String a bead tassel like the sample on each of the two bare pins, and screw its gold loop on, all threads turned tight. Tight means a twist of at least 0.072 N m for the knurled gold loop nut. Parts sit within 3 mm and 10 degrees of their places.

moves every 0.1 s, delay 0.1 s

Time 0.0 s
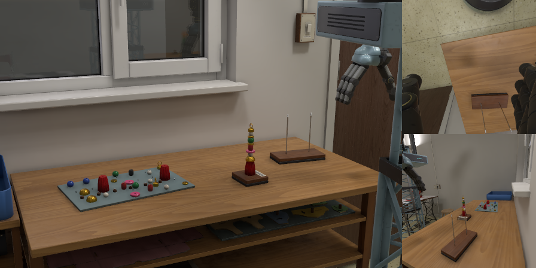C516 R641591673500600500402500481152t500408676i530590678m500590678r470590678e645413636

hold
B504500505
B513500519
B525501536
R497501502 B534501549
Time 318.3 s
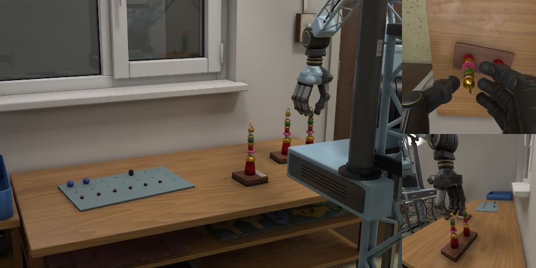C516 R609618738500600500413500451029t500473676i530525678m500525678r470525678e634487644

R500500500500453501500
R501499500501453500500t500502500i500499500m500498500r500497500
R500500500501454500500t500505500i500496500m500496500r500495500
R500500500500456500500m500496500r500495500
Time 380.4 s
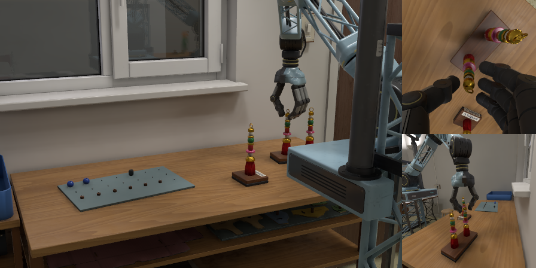C516 R585618732500600500585500448029t500473676i530525678m500525679r470524678e568491633

R500499500500455501500
R500500500500454501500
R500499500500453500500
R500500500501452500500
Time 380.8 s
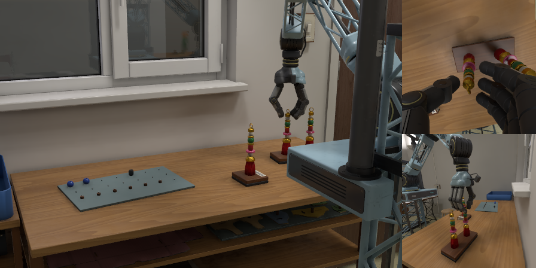C516 R585618732500600500599500515029t500473676i530525678m500525679r470525678e577487635

R500500500500452501500
R501499499500453500500
R500500500500453500500
R499500499500453500500e516497503
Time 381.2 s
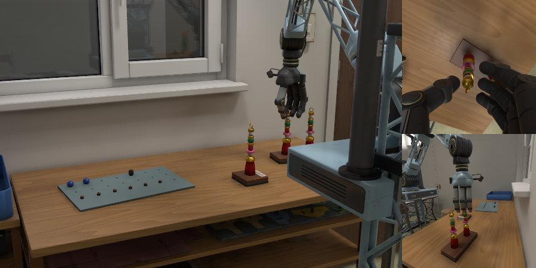C516 R586618732500600500563500577029t500473676i530525678m500525679r470525678e586485636

R501500500500453501500
R500499500500453501500t500503500i500498500m500496499r500498500
R500499500500453500500t500506500i500495500m500494499r500495500
R500500500500455500500m500494500
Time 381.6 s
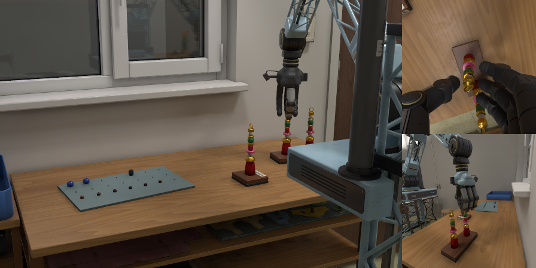C516 R585618732500600500496500600028t500473676i530525678m500525678r470524678e594483637

R500500500500471500500t500505500i500495500m500495500r500495500
R501500500500489500500t500501500i500499500m500499500r500499500
Rt500504498i500499499m500498499r500498499
R500500500500503501500t500507497i500498499m500497498r500498499
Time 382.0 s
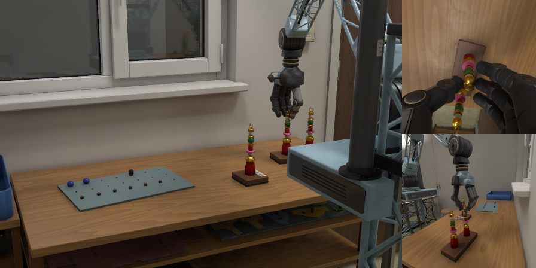C516 R585618732500600500453500588018t500478676i530519678m500520678r470519678e599483638

R500500500500519501500t500504499i500499500m500498499r500499500
R500500500500537500500m500498499r500499500
R499501500500546499500t500504499
R499501500500548500500t500505498i500499499m500497499
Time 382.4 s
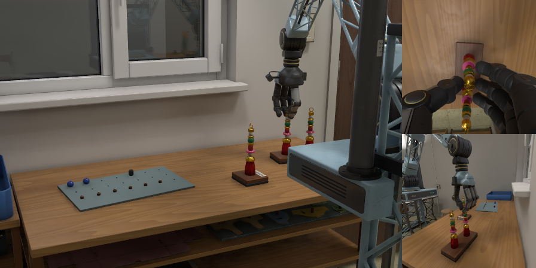C516 R586618732500600500479500598017t500479676i530518677m500519678r470518678e596483638

R499501500500548500500t500507497i500498499r500498499
R499501501500548500500i500498499m500496499
R499501501500548500500t500508497r500497499
R500501501500549500500i500498500m500495499
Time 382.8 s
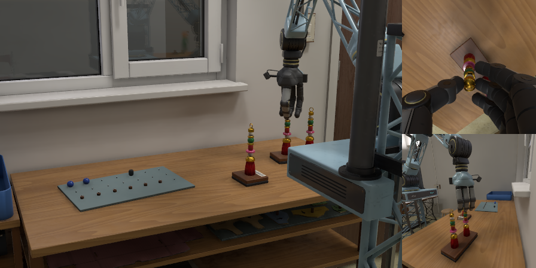C516 R585618731500600500549500587015t500480675i530517677m500519677r470517677e588484636

R500501501500549500500
R501501502500548500500
R501501502499548500500
R501501502499548499500e475510498
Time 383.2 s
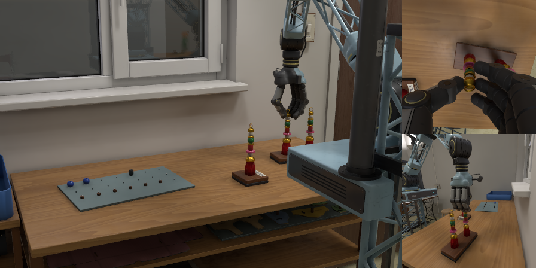C516 R585619731499600500595500532015t500481675i530515677m500519678r470515676e579486635

R501501502500547499500
R501500501500546500500
R502501500500546500500m500494498
R502501501500546499500
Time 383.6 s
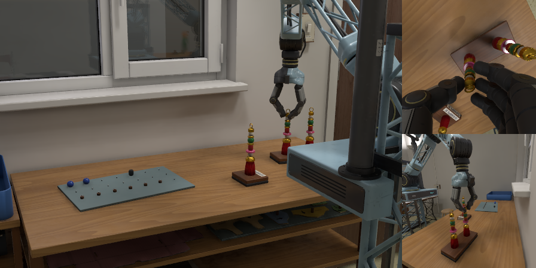C516 R585618732499600500593500462014t500481675i530515677m500519678r470515676e570490634

R502500500500546499500t500503499m500497499
R502501500500547500500t500499500m500500501
R502500500500541500500i500501500m500501500r500501500
R501500500500523500500t500499500m500501500
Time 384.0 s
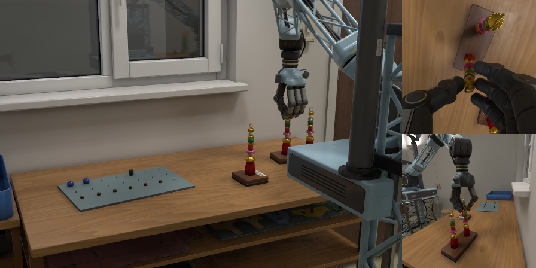C516 R585619732500600500546500411015t500481675i530515677m500519678r470515676e561495633

Ri500502500m500501500r500502500
Rt500499500i500503500m500501500r500503500
Rt500495500i500506501m500505500r500506501
R500499500t500493500i500507501r500507501
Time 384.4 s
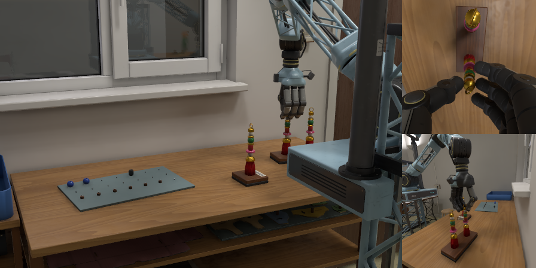C516 R585619732500600500527500404019t500479675i530517677m500521678r470516676e559496633

Rm500503500r500506501
Rt500497501i500504501r500504501
hold
R500500500500494500500
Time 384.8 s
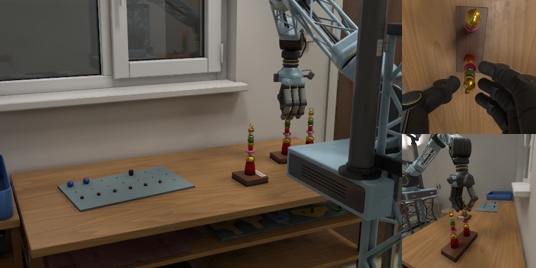C516 R585618732500600500527500404029t500473675i530524678m500525678r470523678e559496632

R500500499500477500500r500501500e507496501
R500499499500462500500
R500499500500455500500r500501500
R500500500500454500500
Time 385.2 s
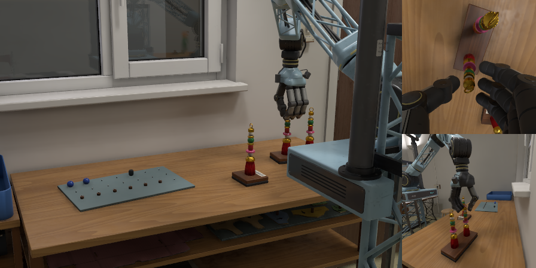C516 R585618732500600500556500417029t500473676i530524678m500525678r470524678e562494633

R500500500500455500500
R500499500500455500500
R500499500500454500500t500502500i500498500m500498500r500498500
R500500500500454501500t500506500i500495500m500495500r500495500
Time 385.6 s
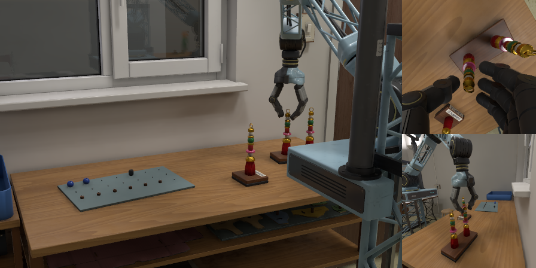C516 R585618732500600500596500473029t500473676i530525678m500525678r470525678e571490634

R500500500500454501500i500495500m500495500
R501499500500467500500t500506500i500495500m500495500r500495500
R501500500500486500500t500501500i500499500m500499500r500499500
Rt500505498i500498499m500498499r500499499
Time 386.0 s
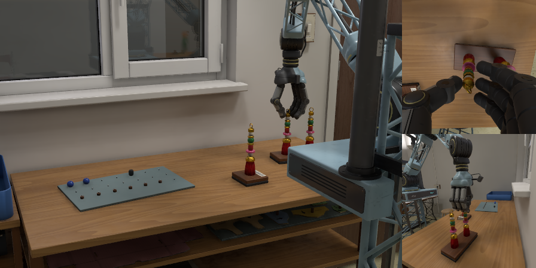C516 R585618732500600500594500535020t500477676i530520678m500520678r470520678e579487635

R501500500t500508497i500497499m500497499r500497499
Rt500510496i500495498m500495498r500496498
R501499500500501500500t500511496r500496499
R501500500500515500500t500509496m500495498
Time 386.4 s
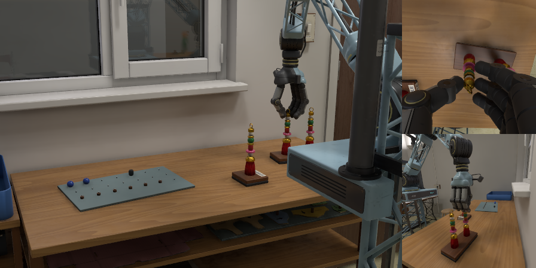C516 R585618732500600500593500538016t500480675i530517677m500519678r470517677e579487635

R501500500500534500500t500510496i500498499m500494498r500497499
R501500500500545500500i500498500r500498500
R502500500500547500500t500509497m500493498
R502500501500547500500
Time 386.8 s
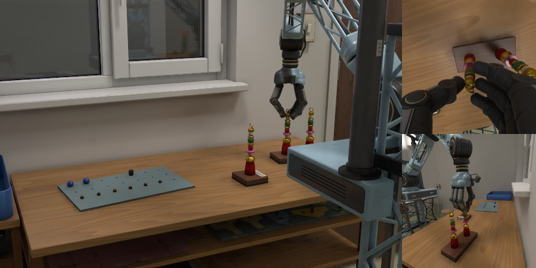C516 R585619731500600500600500497015t500481675i530514676m500519678r470514676e574488634

R502500501500547499500e476512498
R502501501500547499500t500507497
R502501501500547500500t500507498i500501500m500495499r500501500
R502501500500547500500t500506498
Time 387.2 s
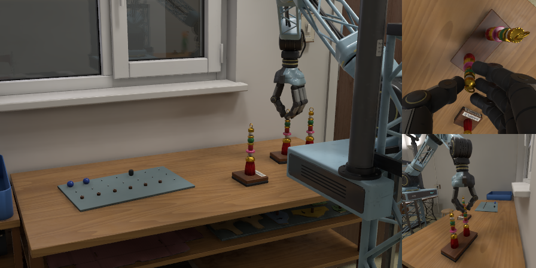C516 R585619732500600500574500433014t500482675i530513676m500519678r470514676e565493633

R502500500500541500500t500504499m500496499
R501500499499523500500t500501499i500499500m500499499r500499500
R501501499499508500500t500500499i500499500m500500499r500499500
Ri500501500r500501500
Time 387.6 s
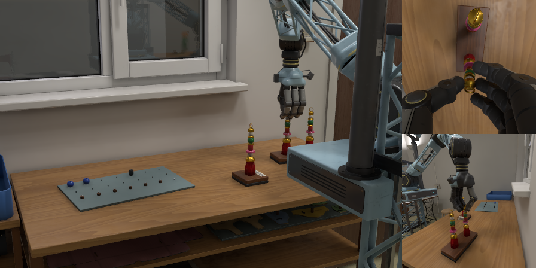C516 R585619732500600500529500404016t500480675i530513676m500519678r470514676e559496633

Rt500500499m500501500
Ri500502500m500501500r500502500
Rt500497500i500504500m500504500r500504500
Rt500494501i500508501m500506501r500508501
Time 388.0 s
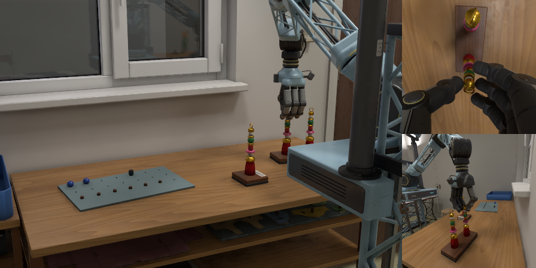C516 R585619732500600500527500404019t500479675i530514676m500521677r470515676e559497633

Rt500493501i500509501m500504500r500508501
Rt500495501i500507501m500502500r500506501
Rt500498500i500504501
R500499500r500502501
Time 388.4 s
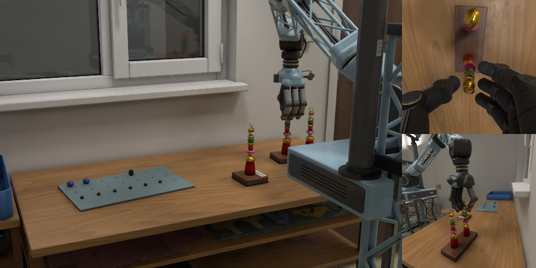C516 R585619732500600500527500404029t500473676i530524677m500525678r470523677e558497633

hold
R500499500i500501500
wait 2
R500499500501481500500
R500499500501461500500
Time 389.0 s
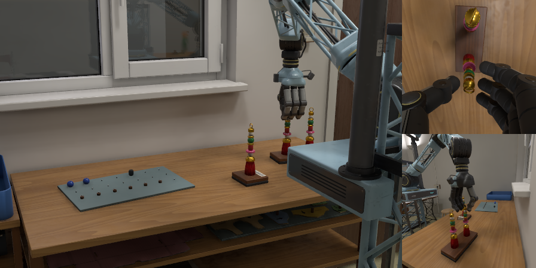C516 R585619732500600500531500405029t500473675i530525678m500525678r470525678e558497633

R501498500500454500500
R500499500500454500500t500501500i500499500m500499500r500498500
R499500500500455500500t500504500i500496500m500496500r500495500
R500500500500458500500r500495500e515493502
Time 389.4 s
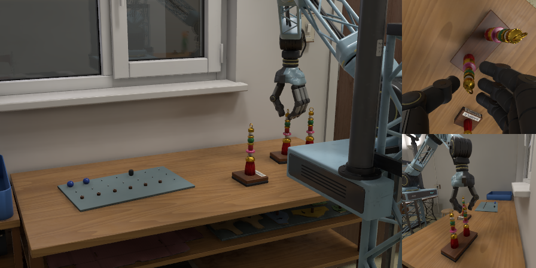C516 R585618732500600500584500446028t500473675i530525678m500525678r470524678e567492633

R500499501500474500500i500496500m500496500r500495500
R500499500t500504500i500496500m500496500r500496500
R500500499500499501500i500496500m500496500
Rt500504500m500496500
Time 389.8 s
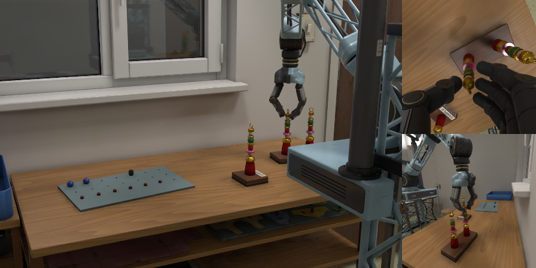C516 R585618732500600500597500476019t500478675i530520678m500520678r470518678e571490634

Rt500501500i500499500m500500501
R500500500500504500500t500504498i500498499m500499499r500497499
R500500500500520499500t500509496i500496498m500496498r500495498
R500501500500536500500m500495498r500495498
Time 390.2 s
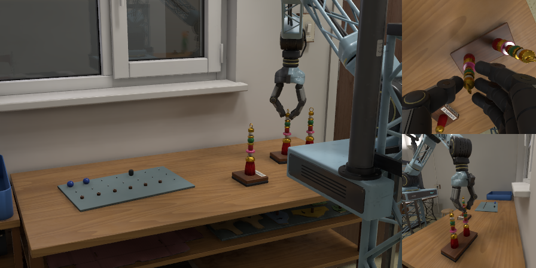C516 R585618732500600500595500470016t500479675i530517677m500519678r470516678e571490634

R500501500500544500500t500510497i500496499m500495499r500495499
R501501500500546500500m500493498r500497499
R501501500500546500500
R501501500500543500500t500506498m500494498
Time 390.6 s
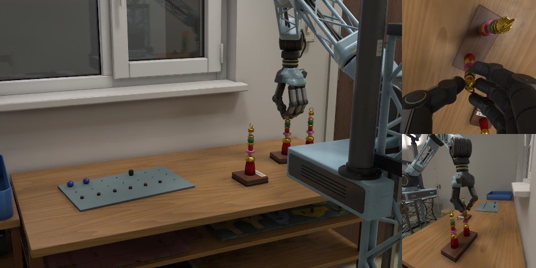C516 R585618732500600500557501418014t500482674i530513676m500519678r470511676e563493633

R502501500499527500500t500501499m500498499
Rt500499500i500501500m500501500r500501501
Rt500499500i500502500r500502501
Rt500499500i500503500m500501500r500503501
